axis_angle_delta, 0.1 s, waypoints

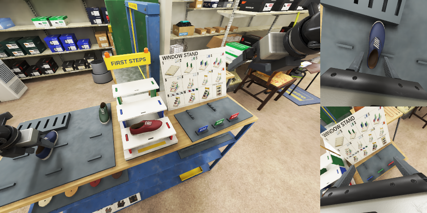R 467 -280 1183, 68 1 -74, 0 -100 -1, 110. L 331 473 910, 25 9 -96, 35 -94 0, 54. Base. Camera 122 1 1339, 72 0 -69, 1 -100 0

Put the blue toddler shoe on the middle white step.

right position: 0.0 -0.1 0.0; rotation: 0.40 0.27 -0.87 0.2
left position: 0.3 0.1 -1.1; rotation: 0.76 0.01 -0.65 0.4
base: 0.0 0.0 0.0
